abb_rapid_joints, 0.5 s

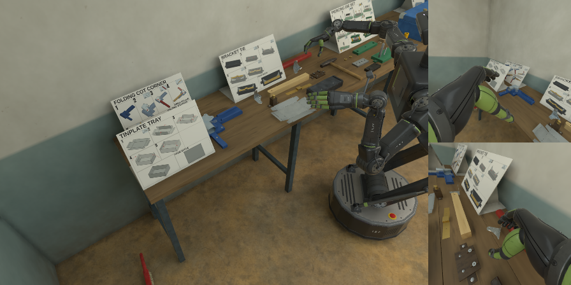R joints 78 89 -83 70 137 -50 -27, 474 -552 119, 18 46 -87, 98 -6 17, 68, tips 15 5 124, 21 88 126, 4 88 125, -12 89 121, -28 91 108. L joints 45 31 8 133 40 -94 61, 485 246 348, 63 -55 -55, -78 -46 -43, 96, tips 15 12 123, 21 -106 124, 4 -106 125, -13 -107 122, -28 -104 102. Torso joints 355. Base. Camera 638 1365 1172, 21 -68 -70, -97 -21 -9
T_ROB_R: MoveAbsJ [77.5,88.8,-82.6,70.4,136.8,-50.3,-26.6], vmax, fine, tool0;
T_ROB_R: g_MoveTo 67.9;
T_ROB_R: Set_thumb [14.7,5.2,124.3];
T_ROB_R: Set_index [21.2,88.0,125.7];
T_ROB_R: Set_middle [3.8,88.1,125.4];
T_ROB_R: Set_ring [-12.4,88.5,121.4];
T_ROB_R: Set_little [-27.6,90.7,108.4];
T_ROB_L: MoveAbsJ [45.1,31.1,8.2,133.1,39.6,-94.3,61.3], vmax, fine, tool0;
T_ROB_L: g_MoveTo 96.0;
T_ROB_L: Set_thumb [15.0,12.0,123.1];
T_ROB_L: Set_index [21.1,-105.6,124.2];
T_ROB_L: Set_middle [4.0,-106.2,125.3];
T_ROB_L: Set_ring [-12.6,-106.9,121.5];
T_ROB_L: Set_little [-28.1,-104.4,102.2];
Set_torso [355.2];
Set_base [0.0,0.0,0.0];

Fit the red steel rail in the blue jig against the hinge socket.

T_ROB_R: MoveAbsJ [75.1,85.1,-83.9,66.0,133.4,-36.0,-8.1], vmax, fine, tool0;
T_ROB_R: g_MoveTo 68.1;
T_ROB_R: Set_thumb [14.8,5.0,124.3];
T_ROB_R: Set_index [21.2,88.2,125.7];
T_ROB_R: Set_middle [3.8,88.3,125.5];
T_ROB_R: Set_ring [-12.3,88.5,121.4];
T_ROB_R: Set_little [-27.7,90.9,108.4];
Set_base [0.0,-0.3,0.0];
